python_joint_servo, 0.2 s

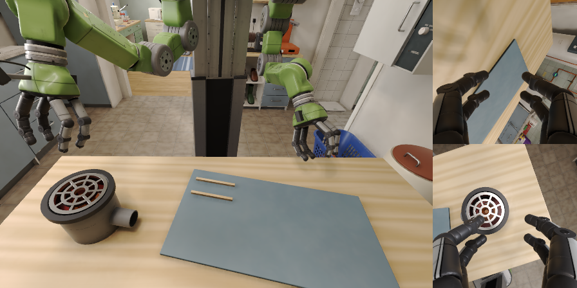R joints 34 -16 78 65 136 132 -146, 490 -450 213, 35 -15 -92, -41 -91 -1, 63, tips 18 -40 147, 18 40 147, -18 41 147, -18 -40 147. L joints -8 -46 49 104 144 75 14, 485 201 102, 71 14 -69, 60 38 70, 52, tips 18 34 146, 18 -34 146, -18 -34 146, -18 35 146. Torso joints 773. Base. Camera 866 -178 468, -78 14 -61, 16 99 3
right.servo_j([0.587, -0.276, 1.359, 1.133, 2.367, 2.304, -2.542])
right.gripper.move(0.063)
right.move_thumb(0.018, -0.040, 0.147)
right.move_index(0.018, 0.040, 0.147)
right.move_middle(-0.018, 0.041, 0.147)
right.move_ring(-0.018, -0.040, 0.147)
left.servo_j([-0.140, -0.798, 0.860, 1.818, 2.506, 1.304, 0.250])
left.gripper.move(0.052)
left.move_thumb(0.018, 0.034, 0.146)
left.move_index(0.018, -0.034, 0.146)
left.move_middle(-0.018, -0.034, 0.146)
left.move_ring(-0.018, 0.035, 0.146)
torso.move(0.773)
base.move(0.000, 0.000, 0.000)

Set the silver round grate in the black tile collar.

right.servo_j([0.620, -0.314, 1.386, 1.145, 2.360, 2.327, -2.587])
right.gripper.move(0.064)
left.servo_j([-0.140, -0.796, 0.860, 1.815, 2.506, 1.305, 0.250])
left.move_thumb(0.018, 0.035, 0.146)
left.move_middle(-0.018, -0.033, 0.146)
